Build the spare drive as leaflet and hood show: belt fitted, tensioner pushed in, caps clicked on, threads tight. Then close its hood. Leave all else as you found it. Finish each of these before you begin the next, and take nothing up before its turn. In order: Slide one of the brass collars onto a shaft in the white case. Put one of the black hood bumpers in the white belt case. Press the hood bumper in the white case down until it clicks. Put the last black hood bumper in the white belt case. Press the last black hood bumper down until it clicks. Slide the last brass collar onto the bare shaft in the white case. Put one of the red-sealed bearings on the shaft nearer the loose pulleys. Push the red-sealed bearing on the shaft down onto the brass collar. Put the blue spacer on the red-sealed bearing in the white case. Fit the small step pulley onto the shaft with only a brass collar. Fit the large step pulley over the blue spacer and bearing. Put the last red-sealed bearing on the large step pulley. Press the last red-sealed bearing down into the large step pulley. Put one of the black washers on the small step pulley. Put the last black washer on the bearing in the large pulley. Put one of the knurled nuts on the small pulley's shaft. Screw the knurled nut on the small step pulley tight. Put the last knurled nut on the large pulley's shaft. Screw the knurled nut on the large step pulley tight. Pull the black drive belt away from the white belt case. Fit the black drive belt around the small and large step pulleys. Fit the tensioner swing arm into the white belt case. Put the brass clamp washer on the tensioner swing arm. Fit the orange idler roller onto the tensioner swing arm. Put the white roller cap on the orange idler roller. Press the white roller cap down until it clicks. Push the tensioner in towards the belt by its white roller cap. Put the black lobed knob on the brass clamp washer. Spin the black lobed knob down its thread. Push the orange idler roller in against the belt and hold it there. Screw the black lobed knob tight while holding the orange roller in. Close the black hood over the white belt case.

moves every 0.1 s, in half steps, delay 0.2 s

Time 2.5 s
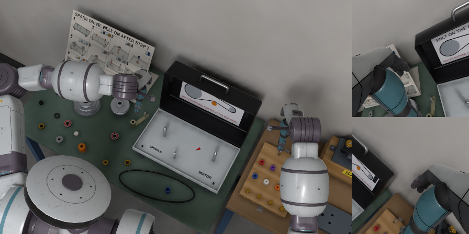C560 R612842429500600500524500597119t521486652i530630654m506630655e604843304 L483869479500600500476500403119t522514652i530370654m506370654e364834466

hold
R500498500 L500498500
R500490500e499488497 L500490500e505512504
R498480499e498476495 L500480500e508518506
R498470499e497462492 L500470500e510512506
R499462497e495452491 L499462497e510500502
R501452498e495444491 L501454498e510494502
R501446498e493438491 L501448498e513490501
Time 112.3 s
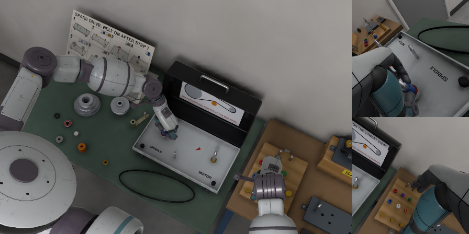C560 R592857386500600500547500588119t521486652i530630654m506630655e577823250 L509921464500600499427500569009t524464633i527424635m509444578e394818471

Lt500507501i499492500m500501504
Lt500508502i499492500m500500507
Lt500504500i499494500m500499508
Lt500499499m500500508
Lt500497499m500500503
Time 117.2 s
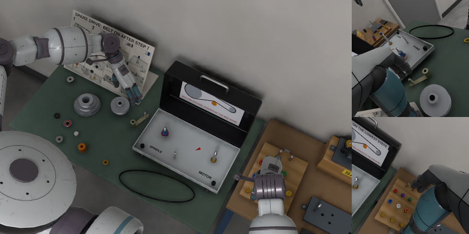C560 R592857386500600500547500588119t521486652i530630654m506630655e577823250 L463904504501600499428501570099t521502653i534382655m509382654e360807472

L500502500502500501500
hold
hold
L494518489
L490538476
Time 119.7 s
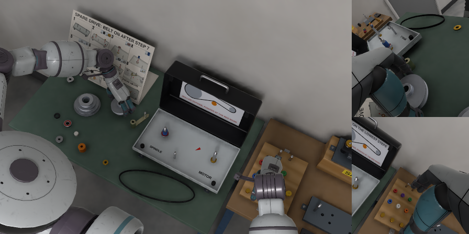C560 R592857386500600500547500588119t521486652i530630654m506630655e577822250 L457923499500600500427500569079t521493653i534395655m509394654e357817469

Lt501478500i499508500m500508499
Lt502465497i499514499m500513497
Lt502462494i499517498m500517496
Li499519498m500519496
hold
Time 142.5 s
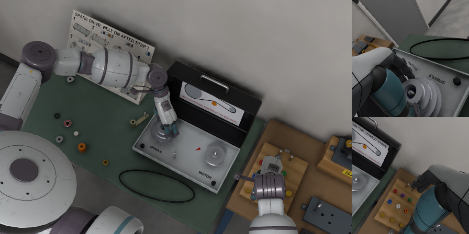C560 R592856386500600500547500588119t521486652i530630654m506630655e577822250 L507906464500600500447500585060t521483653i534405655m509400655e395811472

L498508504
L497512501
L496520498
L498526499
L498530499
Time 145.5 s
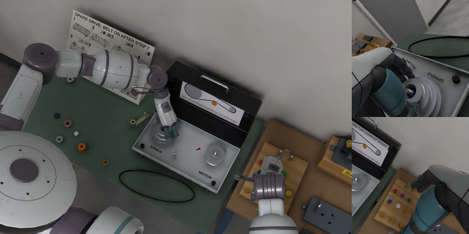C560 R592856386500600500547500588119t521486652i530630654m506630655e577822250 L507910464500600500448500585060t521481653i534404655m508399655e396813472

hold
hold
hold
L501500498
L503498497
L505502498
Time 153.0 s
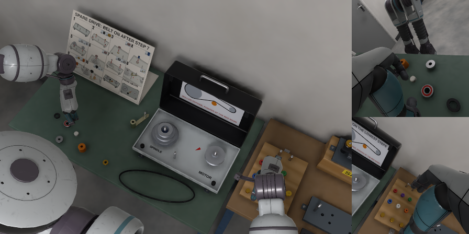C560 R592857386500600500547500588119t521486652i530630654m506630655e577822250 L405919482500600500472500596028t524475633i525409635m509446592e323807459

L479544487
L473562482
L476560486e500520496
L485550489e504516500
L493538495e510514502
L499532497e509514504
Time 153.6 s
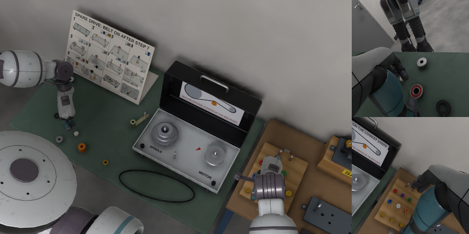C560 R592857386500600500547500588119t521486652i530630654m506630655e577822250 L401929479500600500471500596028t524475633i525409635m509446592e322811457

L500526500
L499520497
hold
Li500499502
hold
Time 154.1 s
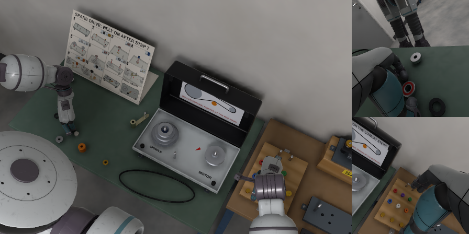C560 R592857386500600500547500588119t521486652i530630654m506630655e577823250 L400936479500600500471500596027t524475633i525409633m509446592e324814458

hold
L497508501i499498503
L497506501t500499501i500500503
Lt500495501i500503502
Lt500495500i500504501
Lt500495500
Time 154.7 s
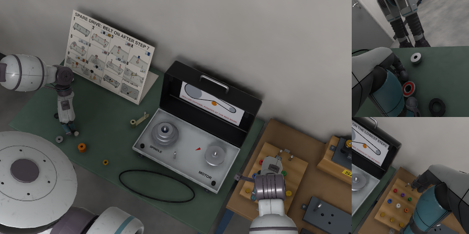C560 R592857386500600500547500588119t521486652i530630654m506630655e577823250 L400936479500600500471500596027t524475633i525410634m509446592e324814458

Li501504501
Lt500498500i500504501
Lt500498500i500504501
Lt500497500i500504501
Li500504501
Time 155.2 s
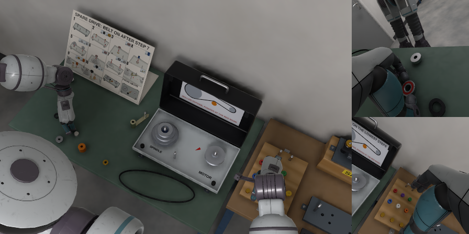C560 R592857386500600500547500588119t521486652i530630654m506630655e577823250 L400936479500600500471500596019t524469633i525415634m509446592e324814458

Lt500499499i500501500
Lt500497498i500504499m500500497
Lt501494497i501506498m500501496
Lt501494498
Lt501493499i501507499m500500496
Lm500500496
Li501507499m500500496
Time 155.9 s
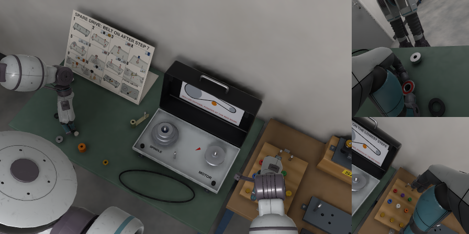C560 R592857386500600500547500588119t521486652i530630654m506630655e577823250 L400936479500600500471500596015t524467632i526417633m509447589e324814458

Li501508499m500500496
hold
L499496502t500493498m500500496
L499482502
L520462499
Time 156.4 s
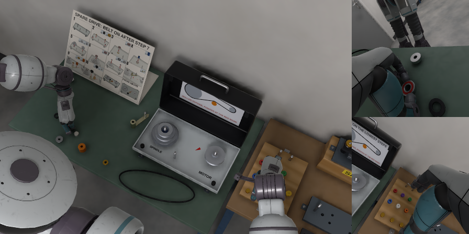C560 R592857386500600500547500588119t521486652i530630654m506630655e577823250 L400936479500600500471500596015t524467633i526417634m509446583e324814458

L554444496503500499500m500498498
L584442491e533478520
L602454488504500502500e551484528
L613464488e564492533
L614474487502500501500e569500533
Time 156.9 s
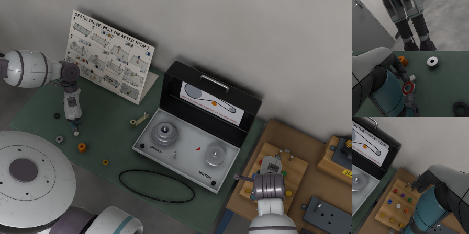C560 R592856386500600500547500588119t521486652i530630654m506630655e577822250 L409926478500600501471499596016t524467633i526417635m509445579e326811459

L613476488501498498500e572500530
L613476488503496499500e574500526
L614478487501494498500e578502526
L615482483500494500500e581506525
L616482485501494498500e582504521
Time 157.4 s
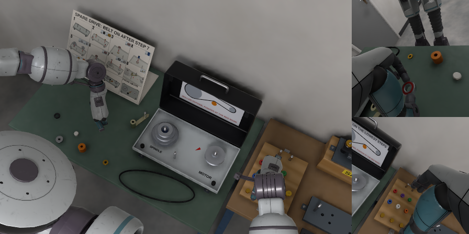C560 R592856386500600500547500588119t521486652i530630654m506630655e577822250 L440918475499600504470496595016t524467633i526417635m509444579e344809467

L616480485501492498500e582504517
L613480484498490499500e582504512
L612482481498488499500e582504510
L613478484499488497500e581502508
L613474484499488497500e580500505
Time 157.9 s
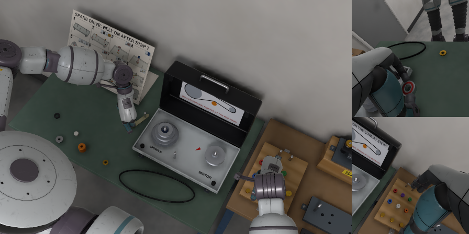C560 R592857386500600500547500588119t521486652i530630654m506630655e577822250 L466914471499600503464497593016t524467633i526417635m509444579e365810472

L613472482498486499500e581500503
L613472484498484499500e580500501
L604478485497486497500e575500496
L590484487497488497500e565502494
L562492491499490497500
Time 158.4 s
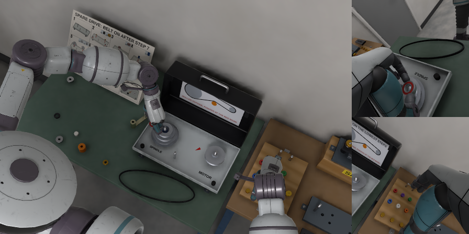C560 R592857386500600499547500588119t521486652i530630654m506630655e577822250 L498907466499600501452499588016t524467633i526417635m509444579e387811473

L530500495
hold
L497498503
hold
hold
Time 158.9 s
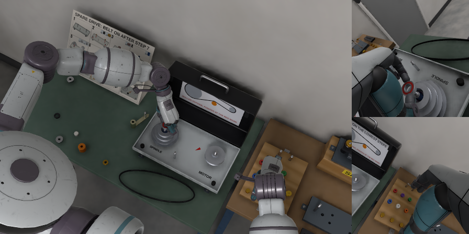C560 R592857386500600500547500588119t521486652i530630654m506630655e577822250 L509905464500600500447500585016t524467633i526417635m509444579e397811472

hold
L500520500
L497538501
L497546501
L499534502t501495498i501506497e508516497
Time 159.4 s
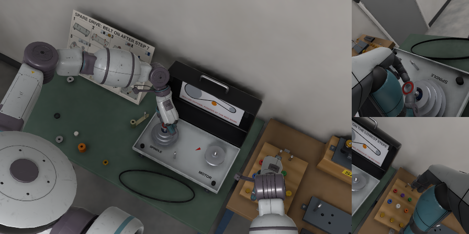C560 R592857386500600500547500588119t521486652i530630654m506630655e577822250 L509907464500600500448500585016t524467633i526417635m509444579e397812472

L502518501t500498499i500502499
Lt500501500i500499500
hold
L499502497t500501500i500499500
Lt500501500i500499500
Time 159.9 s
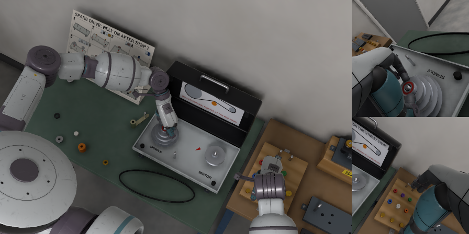C560 R592857386500600500547500588119t521486652i530630654m506630655e577822250 L508913465500600500447500585018t524468633i525416635m509444579e398816471

Lt500503500i500497500
Lt500507500i499492500m500501504
Lt500509501i499491500m500500507
Lt500504500i498491501m500500507
Lm500500508
Li499498501m500501508
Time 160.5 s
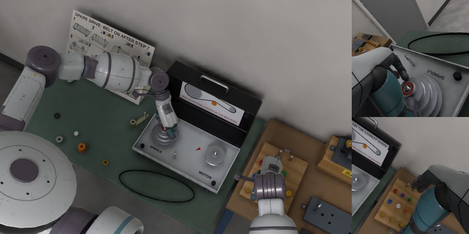C560 R592857386500600500547500588119t521486652i530630654m506630655e577822250 L508913464500600500448500585030t524477634i525408634m509445584e398816471

Lt500496499i500505499m500501504
Lt500496500i501507499m500500499
Lt500497500i501506499m500500496
Lt500502500i500502500m500500502
hold
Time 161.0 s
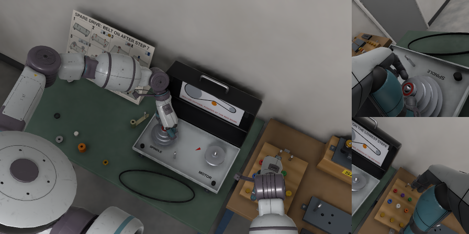C560 R592857386500600500547500588119t521486652i530630654m506630655e577822250 L509913464500600500448500585026t524473633i524408635m509446590e398816471

L498496504
L498488504
L500482504t500499500i500501500
L500482504t501493499i501507498m500500499
L501488503t501484496i502515495m500500496
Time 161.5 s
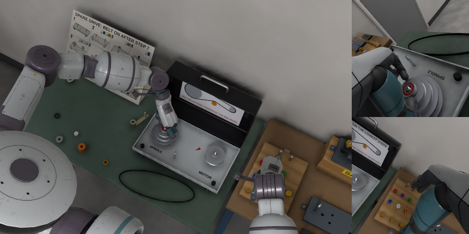C560 R592857386500600500547500588119t521486652i530630654m506630655e577822250 L508912464500600500447500585028t524475633i524408635m509446593e398815471

Lt500499500i500502500m500500501
Lm500500502
Lt499507502i499498503
Lt500499501i501506501
Lt500493500i501510500
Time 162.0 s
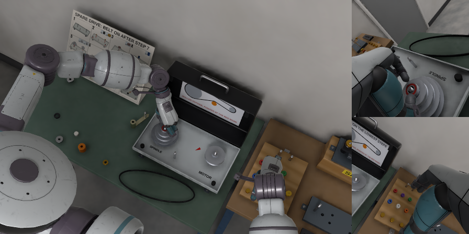C560 R592857386500600500547500588119t521486652i530630654m506630655e577822250 L509910465500600500448500585021t524471633i525413635m509446593e397814471

Lt500490500i501505500
Lt500491500i500505500
Lt501497499i501505498m500500498
Lt500505500i500501500m499500500
Lt500503500i500500501
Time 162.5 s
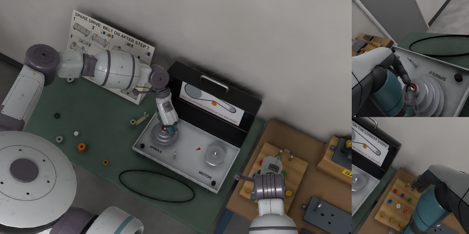C560 R592857386500600500547500588119t521486652i530630654m506630655e577822250 L509910465500600500447500585007t524461633i526423635m509446593e397814471

Lt500498500i500499501m500500501
Lt500496500
Lt500498500i500501500
Lt501491496i502510495m500500498
L500502500t500499500i499500500m500499500
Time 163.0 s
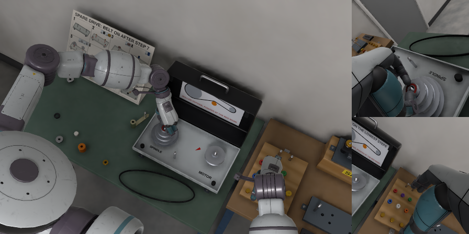C560 R592857386500600500547500588119t521486652i530630654m506630655e577822250 L509910465500600500447500585006t525461633i527424635m508446593e397814471

L500512500t500498500i500501500m500500499
L500522500t499503502i499495502m500500501
L500530500t499501501
L500534500e508514497
L498540499t499502502i499496502
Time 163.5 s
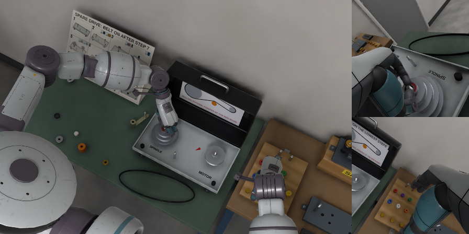C560 R592857386500600500547500588119t521486652i530630654m506630655e577822250 L509912465500600500447500585002t525458632i527427634m509446592e398816471

L498540499i499496503
L498536499t500502503i499495504
Lt500499502i499498503m500500499
Lt500498501i499499502m500500497
Lm500500496
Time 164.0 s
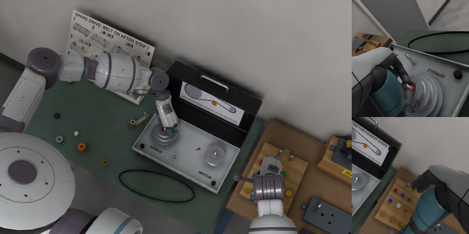C560 R592857386500600500547500588119t521486652i530630654m506630655e577822250 L509914465501600500447500585002t524458631i527427632m509446593e399817470

hold
hold
L497538501
L497542501
hold
hold
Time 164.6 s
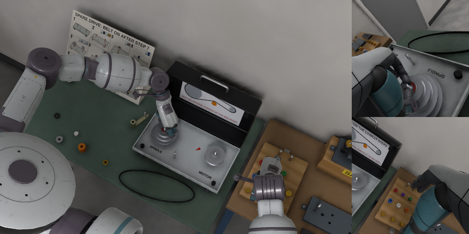C560 R592857386500600500547500588119t521486652i530630654m506630655e577822250 L509915465500600500447501585001t524457630i527427631m509446589e399818470

hold
L497516501
L497494501i499499503e495486502
L500486500t501500500i500500501e495482502
L500486500t500501499i500500499
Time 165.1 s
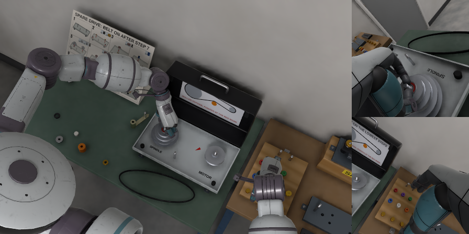C560 R592857386500600500547500588119t521486652i530630654m506630655e577823250 L509914465500600500447501585001t524457630i527427631m509446589e399818471

Lt500506500i500496500m500500501
Lt500509502i499492502m500500502
Lt500508502m500500503
Li499495502m500500503
Lt500502501i499497501
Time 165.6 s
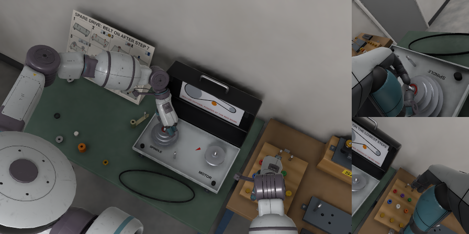C560 R592856386500600500547500588119t521486652i530630654m506630655e577822250 L508912465500600500447500585007t524462631i527422633m509446590e398815471

hold
Lt500501501
L499506497
hold
L499506497
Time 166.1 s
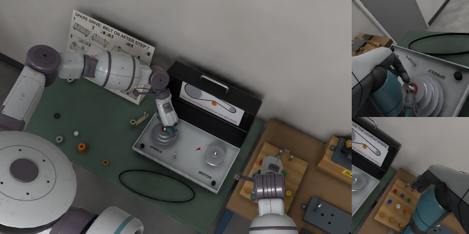C560 R592856386500600500547500588119t521486652i530630654m506630655e577822250 L509912465500600500447500585015t524466633i526417635m509446593e398815471

hold
hold
hold
L478480506499506502500
L454458511499510502500t500502500i499498501
L422456522500514500500t500505500i499496500e436466513
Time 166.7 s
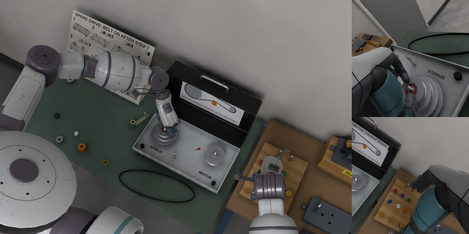C560 R592856386500600500547500588119t521486652i530630654m506630655e577822250 L508912465500600500447500585015t524467633i526417635m509446593e398815471

L397476524499518502500e424474510
L384494530498518504500e420486506
L384500530498518504500i500499500e419492501
L386506531501516503500e421492498
L385510528501514503500e422492494
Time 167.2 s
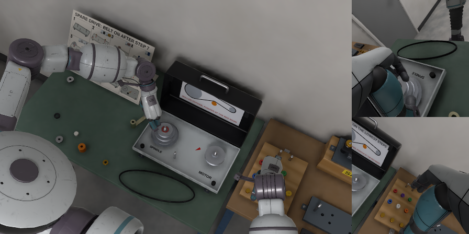C560 R592856386500600500547500588119t521486652i530630654m506630655e577823250 L489905470499600500459499591022t524471633i525413635m509446593e382809473

L385512528498514504500e423494492
L383514527498512504500e425496488
L383520525499510502500e424498486
L385516526499508502500e423496483
L386518524499506502500e425498482
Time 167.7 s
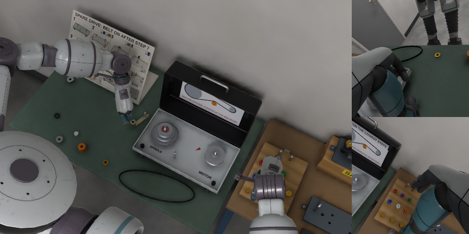C560 R592857386500600500547500588119t521486652i530630654m506630655e577823250 L460907477498600501470499595022t524471633i525413635m509446593e362808472

L384522523499504502500e424500479
L385518526e424496475
L384516523e427496472
L385516522500500500500e428496470
L385518522498498499500e431498469
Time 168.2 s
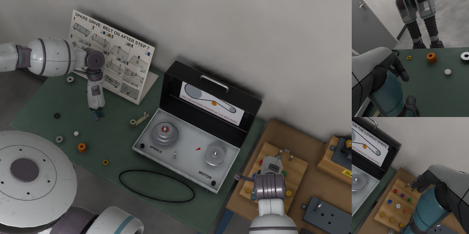C560 R592856386500600500547500588119t521486652i530630654m506630655e577823250 L431911484499600501475499597022t524471633i525413635m509446593e341807467

L385520522e433500468
L387520522500496500500e439498468
L400520521500496500500e451500471
L421520517500496500500e463502478
L456514508e483504489
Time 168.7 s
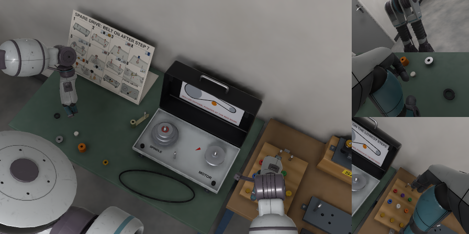C560 R592857386500600500547500588119t521486652i530630654m506630655e577823250 L402916489500600500473500596022t524471633i525413635m509446593e324806459

L484508502e494502498
hold
hold
hold
hold
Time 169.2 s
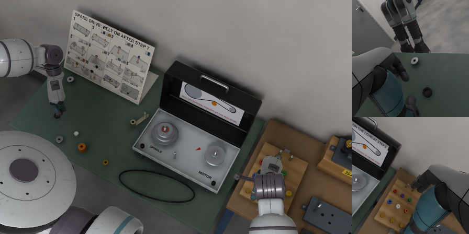C560 R592857386500600500547500588119t521486652i530630654m506630655e577822250 L391919492500600500471500596022t524471633i525413635m509446593e319807456

hold
L499500502
L499498502
hold
hold
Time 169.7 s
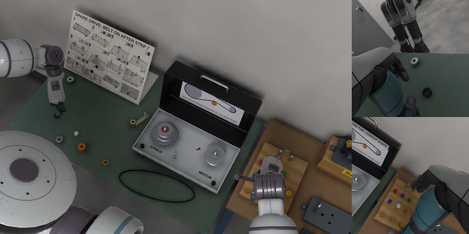C560 R592857386500600500547500588119t521486652i530630654m506630655e577822250 L391919492500600500471500596022t524471633i525413635m509446593e319807456

hold
L492522494
L481546488
L475564483
L478562485e503520497
L485554489e508516501
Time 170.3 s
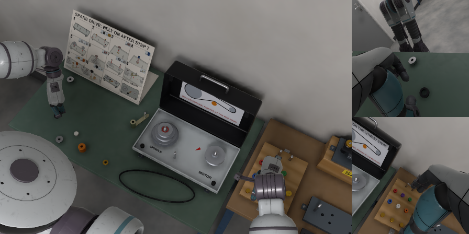C560 R592857386500600500547500588119t521486652i530630654m506630655e577822250 L389923491500600500471500596022t524471633i525413635m509446593e319808456

L492542494
L497534497
L500526500
L500516500
hold
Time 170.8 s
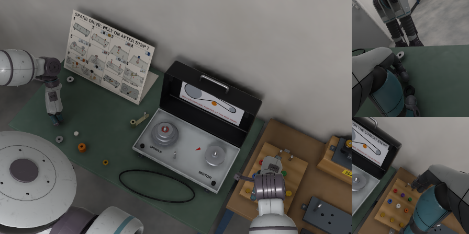C560 R592857386500600500547500588119t521486652i530630654m506630655e577822250 L386935489500600500471500596022t524471633i525413635m509446593e320813456

Li499499502
hold
Li499499503
L499510502
L499506502
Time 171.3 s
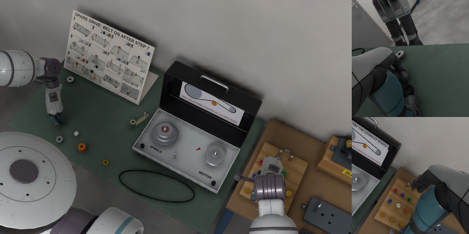C560 R592857386500600500547500588119t521486652i530630654m506630655e577822250 L386936489500600500471500596022t524471633i525413633m509446593e321814456

L498504504t501497501i500501502
Lt500495500i500504501
hold
Li500504501
Lt500498500i500504501
hold
Lt500498500i500504501
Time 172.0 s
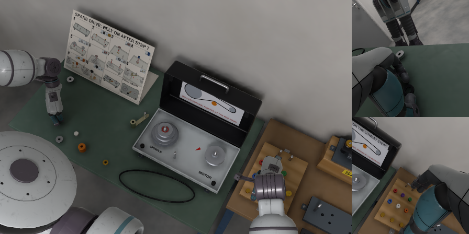C560 R592857386500600500547500588119t521486652i530630654m506630655e577822250 L386936489500600500471500596015t524467633i526417634m509446593e321814456

Lt500497500i500504501
Li500504501
Lt500502500i500499501
Lt500500499i500501500m500500499
Lt500498499i500502500m500500497
Lt500496499i500503500m500501496
Lm500500496
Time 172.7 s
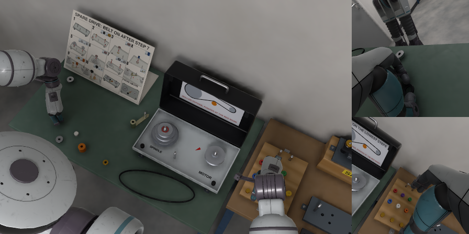C560 R592857386500600500547500588119t521486652i530630654m506630655e577822250 L386936489500600500471500596011t524465633i526421634m509446592e321814456

Li501504499m500500496
Lt501495499i501505499m500500496
Lt501495498m500500496
L498504499t501494498i501506499m500500496
L498496499m500500496
